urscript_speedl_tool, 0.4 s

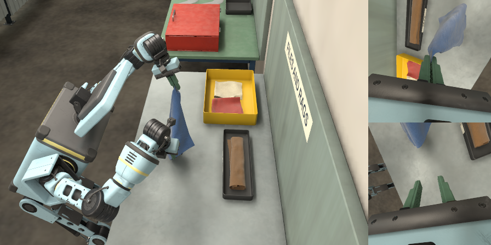R -87 1004 972, 11 92 37, 97 -2 -24, 35. L -54 897 1270, 40 91 -10, -91 41 12, 2. Base. Camera 1276, -2 65 76, 100 3 0

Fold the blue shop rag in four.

speedl(in_tool([0.033, -0.011, 0.081, 0.22, 0.43, -0.12]), a=5) # right
rq_move(162) # right
speedl(in_tool([-0.107, -0.040, -0.088, 0.20, -0.32, -0.03]), a=5) # left
rq_move(253) # left
set_base([0.000, 0.000, 0.000])
